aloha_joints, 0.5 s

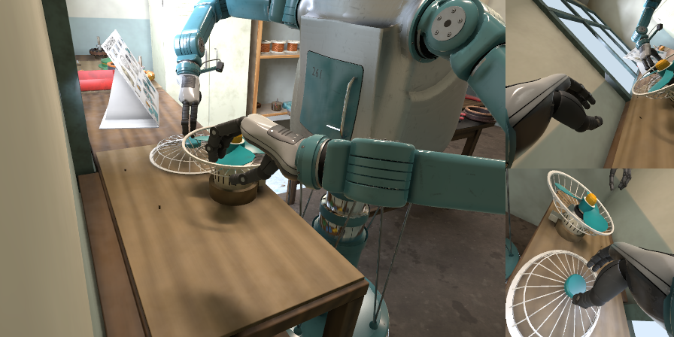R joints 107 69 -122 123 90 -32 -17, 402 -219 98, 0 0 -100, 42 91 0, 64, tips 15 7 124, 21 86 125, 4 86 125. L joints 24 63 -22 109 -48 36 110, 490 213 206, 35 -60 -72, -36 62 -70, 28, tips 15 -25 125, 21 -68 125, 4 -69 125. Torso joints 281. Base. Camera 684 630 440, -44 -77 -46, -89 46 6
[0.416, 1.098, -0.377, 1.899, -0.834, 0.627, 1.927, 0.29, 0.015, -0.025, 0.125, 0.021, -0.068, 0.125, 0.004, -0.069, 0.125, 1.869, 1.209, -2.137, 2.148, 1.571, -0.559, -0.305, 0.66, 0.015, 0.007, 0.124, 0.021, 0.086, 0.125, 0.004, 0.086, 0.125, 0.281, 0.000, 0.000, 0.000]

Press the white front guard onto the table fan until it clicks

[0.419, 1.106, -0.374, 1.907, -0.832, 0.624, 1.933, 0.30, 0.015, -0.025, 0.125, 0.021, -0.068, 0.125, 0.004, -0.068, 0.125, 1.794, 1.186, -2.135, 2.117, 1.517, -0.507, -0.296, 0.67, 0.015, 0.007, 0.124, 0.021, 0.086, 0.125, 0.004, 0.087, 0.125, 0.278, 0.000, 0.000, 0.000]
